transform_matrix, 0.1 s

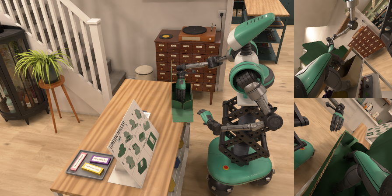R 466 -17 824, 0 -2 -100, -14 99 -2, 96, tips 15 -10 124, 21 103 125, 4 104 125, -12 104 122, -28 103 103. L 286 181 778, 39 -56 -73, -26 70 -67, 56, tips 15 -12 124, 21 -82 126, 4 -82 126, -13 -83 122, -28 -84 110. Base. Camera 248 1603 1884, 25 -80 -55, -96 -26 -6
right matrix: -0.990 -0.142 -0.004 0.466 -0.142 0.990 -0.020 -0.017 0.007 -0.020 -1.000 0.824; gripper: 0.096; thumb: 0.015 -0.010 0.124; index: 0.021 0.103 0.125; middle: 0.004 0.104 0.125; ring: -0.012 0.104 0.122; little: -0.028 0.103 0.103
left matrix: -0.887 -0.255 0.386 0.286 -0.445 0.700 -0.559 0.181 -0.127 -0.667 -0.734 0.778; gripper: 0.056; thumb: 0.015 -0.012 0.124; index: 0.021 -0.082 0.126; middle: 0.004 -0.082 0.126; ring: -0.013 -0.083 0.122; little: -0.028 -0.084 0.110
base: 0.000 0.000 0.000

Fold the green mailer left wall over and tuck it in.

right matrix: -0.983 -0.182 -0.003 0.473 -0.182 0.983 -0.021 -0.028 0.007 -0.020 -1.000 0.823; gripper: 0.079; thumb: 0.015 0.000 0.124; index: 0.021 0.094 0.126; middle: 0.004 0.097 0.125; ring: -0.012 0.096 0.122; little: -0.028 0.096 0.106
left matrix: -0.887 -0.256 0.385 0.288 -0.445 0.699 -0.559 0.177 -0.126 -0.667 -0.734 0.738; gripper: 0.055; thumb: 0.015 -0.011 0.124; index: 0.021 -0.083 0.126
